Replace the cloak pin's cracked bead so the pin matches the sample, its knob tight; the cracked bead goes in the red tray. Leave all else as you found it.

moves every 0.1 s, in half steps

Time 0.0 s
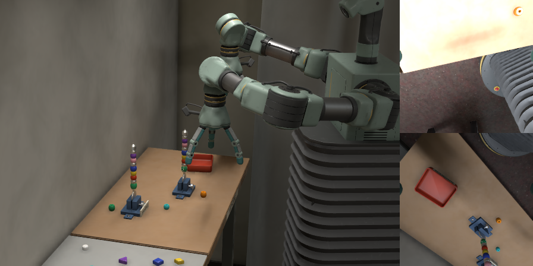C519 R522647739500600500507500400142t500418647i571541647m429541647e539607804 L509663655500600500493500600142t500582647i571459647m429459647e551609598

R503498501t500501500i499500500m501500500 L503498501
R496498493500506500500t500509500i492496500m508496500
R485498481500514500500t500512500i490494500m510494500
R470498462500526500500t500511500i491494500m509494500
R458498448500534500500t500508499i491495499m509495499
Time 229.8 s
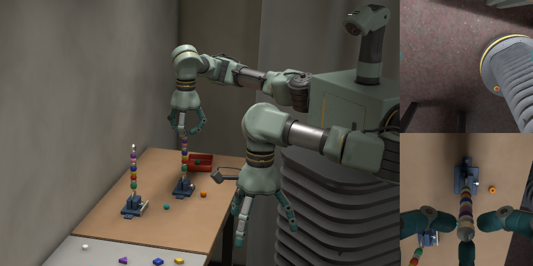C519 R488665700500600500577500436025t500480633i518510633m483511632e518627760 L531663551500600500449500586142t500582647i571459647m429459647e594609519

R502496499500344500500
R504498500500344500500
R504498498500344500500
R504498500500344500500
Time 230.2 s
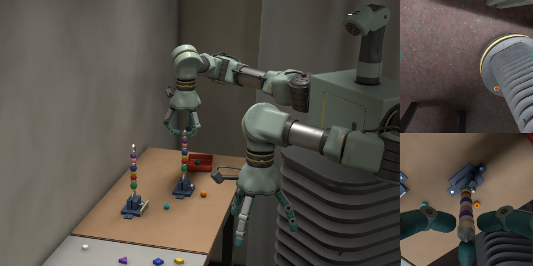C519 R488665700500600500597500524025t500480633i518510633m483511632e518627760 L531663551500600500449500586142t500582647i571459647m429459647e594609519

R502496499500344500500
R503496501500344500500
R502496499500346500500
R504498500500346500500
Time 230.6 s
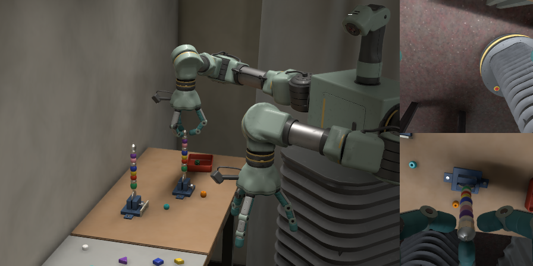C519 R488665700500600500556500583025t500480633i518510633m483511632e518626760 L531663551500600500449500586142t500582647i571459647m429459647e594609519

R504498498500346500500
R504498500500344500500
R502496499500344500500
R503496501500344500500
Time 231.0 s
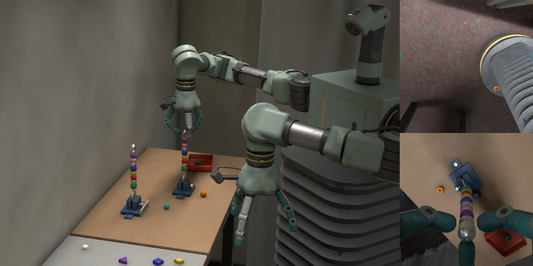C519 R488665700500600500477500597025t500480633i518510633m483511632e518625760 L531663551500600500449500586142t500582647i571459647m429459647e594609519

R502496499498344501500
R502496499498344501500
R502498499500346500500
R503498501501354502500
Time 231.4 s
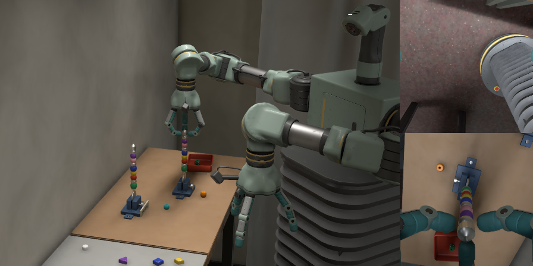C519 R488665700500600500408500539025t500480633i518510633m483511632e518625760 L531663551500600500449500586142t500582647i571459647m429459647e594609519

R504498500501392502500
R504496500500436500500
hold
hold
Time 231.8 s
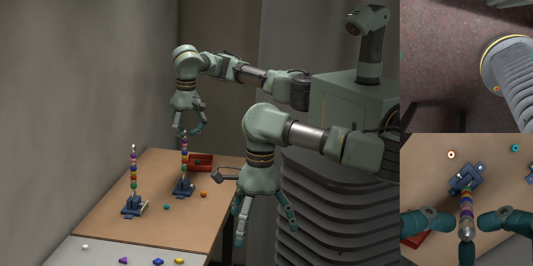C519 R488665700500600500400500492025t500480633i518510633m483511632e518624761 L531663551500600500449500586142t500582647i571459647m429459647e594609519

R502498499500498500500
hold
hold
R504498498500502500500t500505500i495497500m504497500
R504496498500504500500
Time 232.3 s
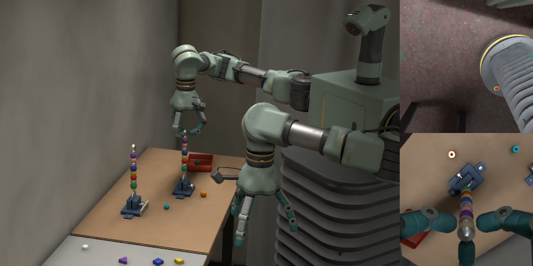C519 R488665700500600500400500492020t500482633i516509633m484509632e518624761 L531663551500600500449500586142t500582647i571459647m429459647e594609519

hold
R502496499501508502500t500502499i497498498m502499499
R503496501501544502500t500504497i494497495m506497496
R503498501500588500500i495497496
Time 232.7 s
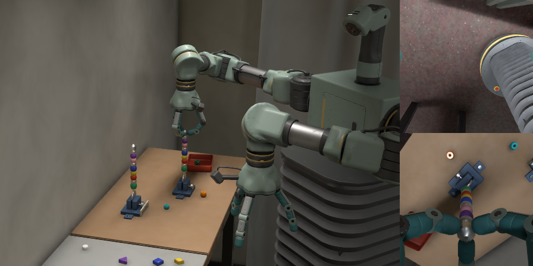C519 R488665700500600500400500497014t500485632i513507632m487508632e518625760 L531663551500600500449500586142t500582647i571459647m429459647e594609519

R503496501500626500500i495497496
R502496499500646500500t500504498i494497497m505497497
R504496498500652500500i493497496m505496496
R504496498498654501500t500505497m506496496
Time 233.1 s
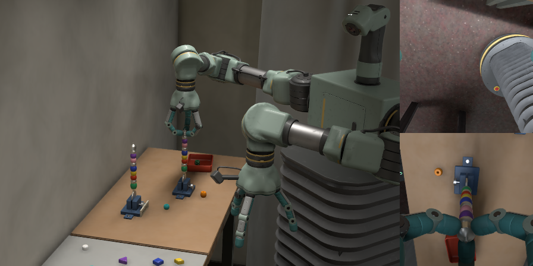C519 R488665700500600500429500571013t500485632i512507632m487507631e518625760 L531663551500600500449500586142t500582647i571459647m429459647e594609519

R504496500498654501500i494497496m506496496
R504496500500656500500t500504498i495497497m505497497
R504496500500656500500t500503498i496497497m504497497
R504496498500656500500i496498498m504498498
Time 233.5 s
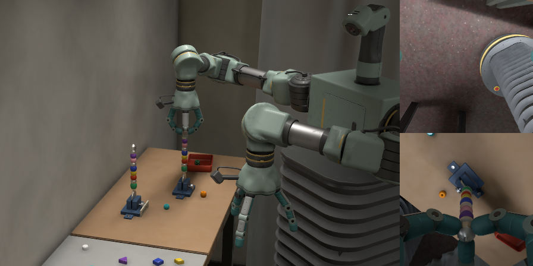C519 R488665700500600500505500600013t500485632i512507632m487507631e518626760 L531663551500600500449500586142t500582647i571459647m429459647e594609519

R504496498500656500500t500502498i497498498m503498498
R504496498500656500500
R502496499500656500500t500502499e494502497
R502496499500654500500
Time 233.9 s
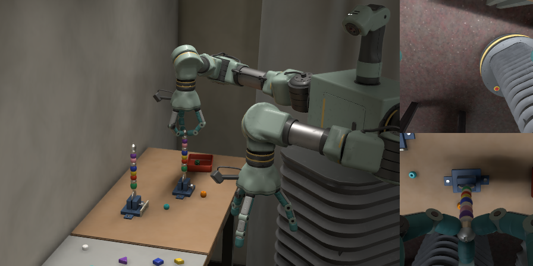C519 R488665700500600500577500563013t500485632i513507632m487507632e518627760 L531663551500600500449500586142t500582647i571459647m429459647e594609519

R502496499500654500500
R502496499500654500500
R504496498500656500500
R504496498500656500500
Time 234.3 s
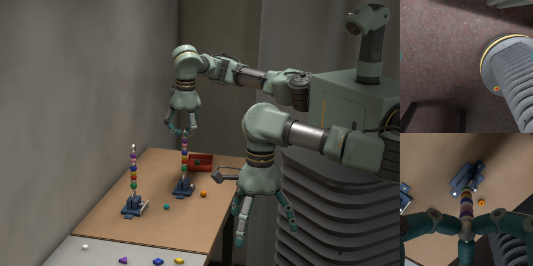C519 R488665700500600500599500486013t500485632i513507632m487508632e518627760 L531663551500600500449500586142t500582647i571459647m429459647e594608519

R504496500500656500500
R503496501500656500500i496499498
R503496501500654500500m502498498
R502496499500654500500
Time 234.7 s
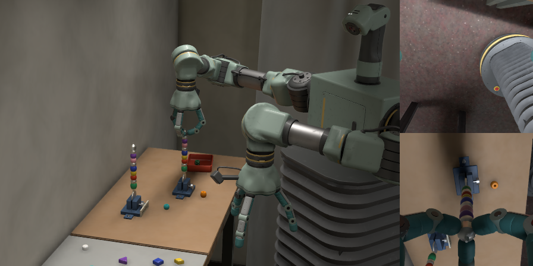C519 R488665700500600500556500417013t500485632i513507632m487507632e517628760 L531663551500600500449500586142t500582647i571459647m429459647e594608519

R504496498500654500500i497498498
R502498499500656500500
R504498500500656500500
R503498501500656500500e494510494
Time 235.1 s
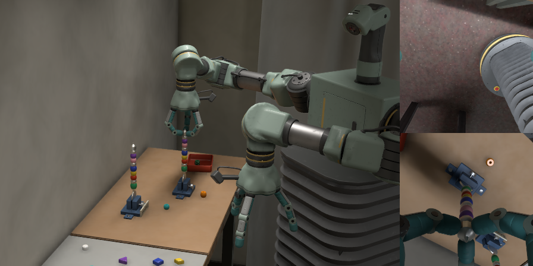C519 R488665700500600500477500403013t500485632i513507632m487507631e517630759 L531663551500600500449500586142t500582647i571459647m429459647e594608519

R504496500500656500500
R502496499500648500500
R502496499500608500500
R503496501500564500500
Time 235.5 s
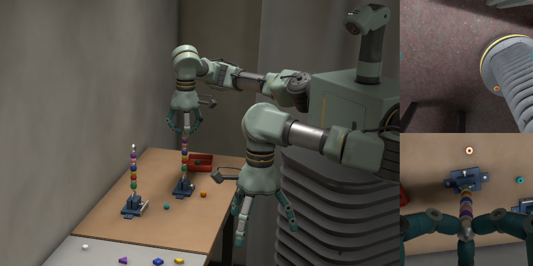C519 R488665700500600500418500443014t500485632i513507632m487507631e516632758 L531663551500600500449500586142t500582647i571459647m429459647e594608519

hold
hold
hold
hold
R504498500498498501500t500501499i498499499m502499499
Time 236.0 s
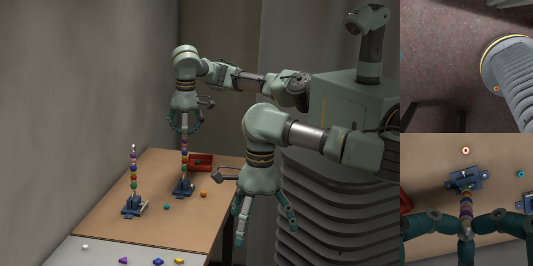C519 R488665700500600500414500449014t500485632i513507632m487507631e516632758 L531663551500600500449500586142t500582647i571459647m429459647e594608519

R504498500498488501500t500499500i499500500m500499500
R504496500500452500500t500498500i501501500m499501500
R504496500500410500500t500497500i503502500m497502500
R504496500500374500500t500496500i504502500m497502500
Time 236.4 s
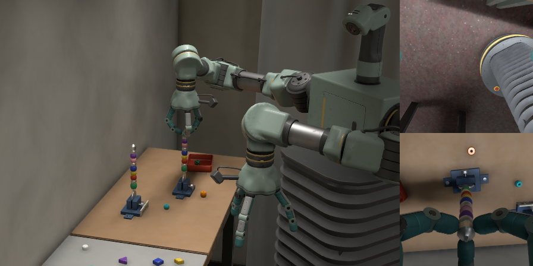C519 R488665700500600500431500427018t500482632i515508632m485508632e517631759 L531663551500600500449500586142t500582647i571459647m429459647e594608519

R503498501500356500500t500497500m497502500
R502498499501348502500
R502498499501346502500i501501500
R504498498501346502500m499501501
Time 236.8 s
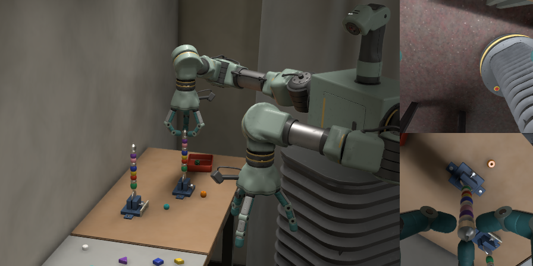C519 R488665700500600500505500400023t500480632i517510633m483510632e517629759 L531663551500600500449500586142t500582647i571459647m429459647e594608519

R504498500500346500500
R504498500500346500500
R504498500500344500500
R502496499501344502500
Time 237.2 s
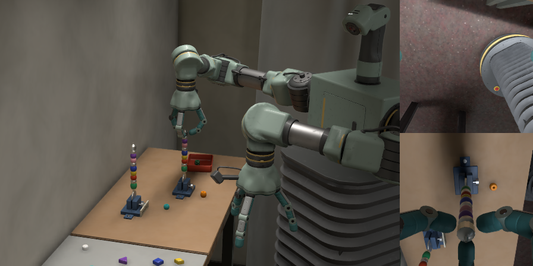C519 R488665700500600500577500436024t500480632i517510633m482510633e518628760 L531663551500600500449500586142t500582647i571459647m429459647e594608519

R502496499501344502500
R502496499501346502500
R504498500500346500500
R504498500500346500500
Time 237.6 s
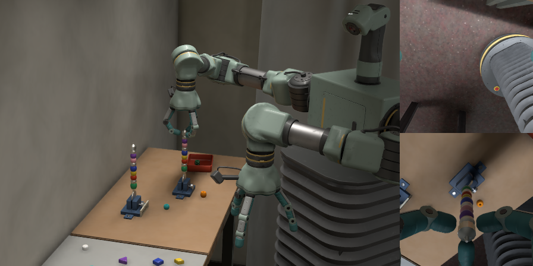C519 R488665700500600500599500513024t500480632i517510633m482510633e518627760 L531663551500600500449500586142t500582647i571459647m429459647e594608519

R504498500500344500500
R503496501501344502500
R502496499501344502500
R502496499501346502500
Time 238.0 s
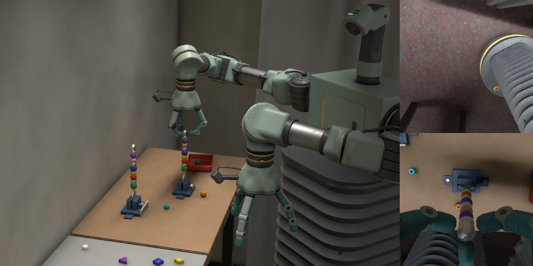C519 R488665700500600500556500583024t500480632i517510633m482510633e518626760 L531663551500600500449500586142t500582647i571459647m429459647e594608519

R504498498500346500500
R504498498500346500500
R504498500500344500500
R503496501500344500500
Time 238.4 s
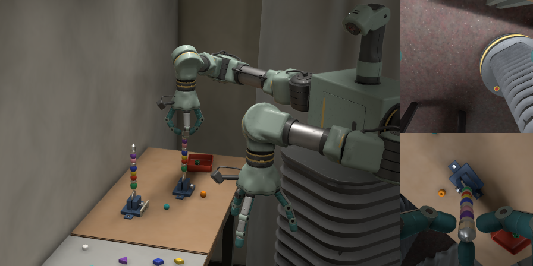C519 R488665699500600500477500597024t500480632i517510633m482510633e518625760 L531663551500600500449500586142t500582647i571459647m429459647e594608519

R503496501501346502500
R503496501501346502500
R502496499501346502500
R502498499500344500500
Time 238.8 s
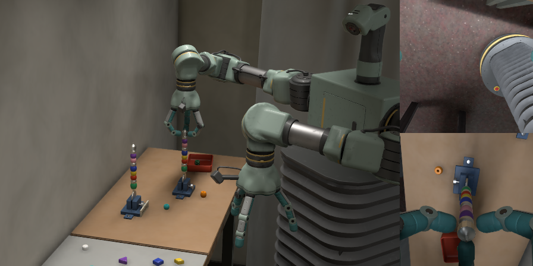C519 R488665700499600500413500549024t500480632i517510633m482510633e518625761 L531663551500600500449500586142t500582647i571459647m429459647e594608519

R502498499500352500500
R504498498500390500500
hold
R504496500
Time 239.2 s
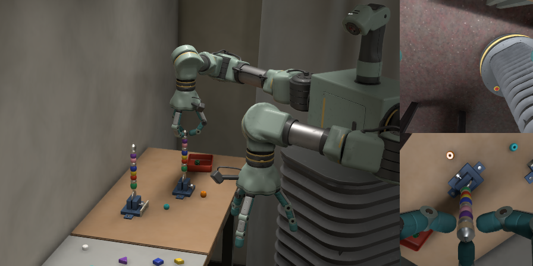C519 R488665699500600499400500494024t500480632i517510633m482510633e519624761 L531663551500600500449500586142t500582647i571459647m429459647e594608519

hold
hold
hold
R502498499500502500500t500505500i496498500m504497500
hold
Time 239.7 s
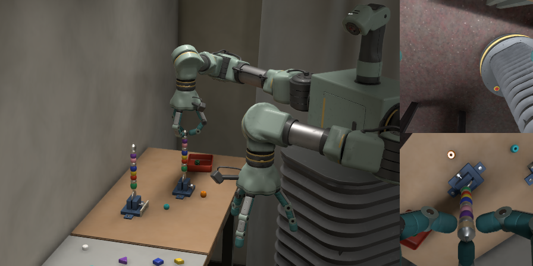C519 R488665700500600499400500493020t500482632i516509633m484509633e519624761 L531663551500600500449500586142t500582647i571459647m429459647e594608519

Rt500502500i498499500m502499500
R504496500500508500500t500502499i497498498m503498498
R504496500500542500500t500504497i494496495m507497495
R504496500500584500500t500508496i490494493m510494493
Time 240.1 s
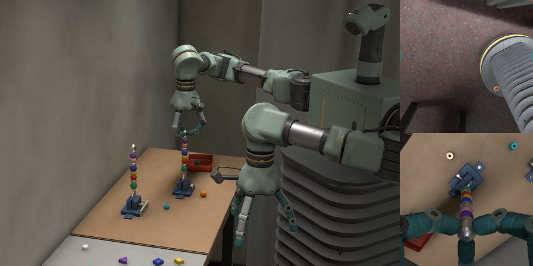C519 R488665700500600499400500498014t500485632i513508631m487508632e519625761 L531663551500600500449500586142t500582647i571459647m429459647e594608519

R502496499500620500500t500507496
R504496498500638500500
R502496499500644500500m508495495
R504496498500646500500t500505497i492496496
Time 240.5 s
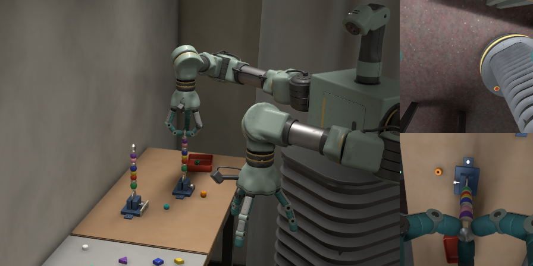C519 R488666700500600500427500568012t500486631i512507631m488507631e518625761 L531663551500600500449500586142t500582647i571459647m429459647e594608519

R502496499500646500500i493496496m507496496
R503496501500646500500t500504497i494496496
R503496501500646500500t500504498i495497497m506497497
R504496500500646500500t500503498m505497497
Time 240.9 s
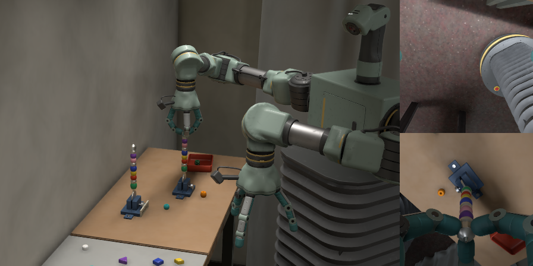C519 R488665700500600500496500600012t500485632i512507631m487507632e518626760 L531663551500600500449500586142t500582647i571459647m429459647e594608519

R504496498500646500500i496498497
R504496498500646500500t500503498m504498497
R502496499500646500500i496498498m504498498e493500495
R502496499500646500500t500502499m503498498
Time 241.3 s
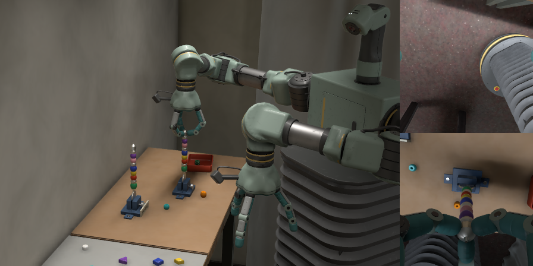C519 R488665700500600500568500574013t500485632i513507632m487507632e518627760 L531663551500600500449500586142t500582647i571459647m429459647e594608519

R502496499500646500500
R504496500500646500500
R504498500500646500500i496498498
R504498498500646500500i497498498
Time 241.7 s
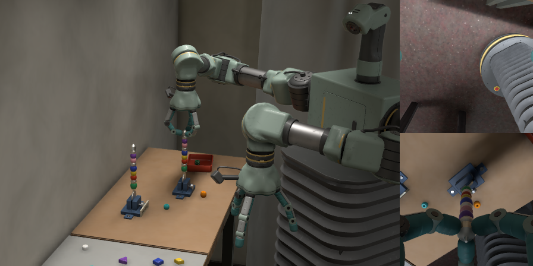C519 R488665700500600500600500504013t500485632i512507632m487507632e518627760 L531663551500600500449500586142t500582647i571459647m429459647e594608519

R502498499500646500500
R502496499500646500500m503498498
R503496501500646500500i497499498
R503496501500646500500
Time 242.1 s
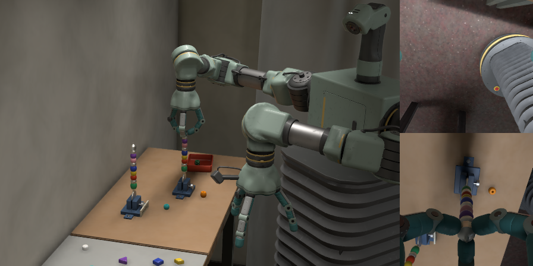C519 R488665700500600500574500433013t500485632i513508632m487507632e518628760 L531663551500600500449500586142t500582647i571459647m429459647e594608519

R503498501500646500500
R504498498500646500500
R504498500500648500500
R504496498500646500500e493508495
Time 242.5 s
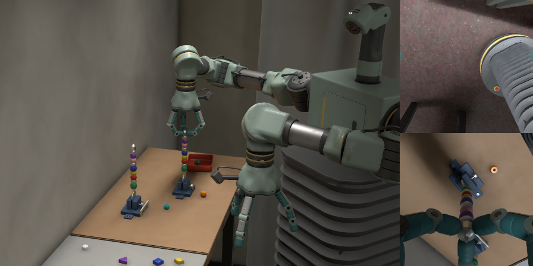C519 R488665700500600500504500400013t500485632i513508632m487507632e517629759 L531663551500600500449500586142t500582647i571459647m429459647e594608519

R503496501500646500500
R502496499500638500500i496498498
R503496501500604500500
hold
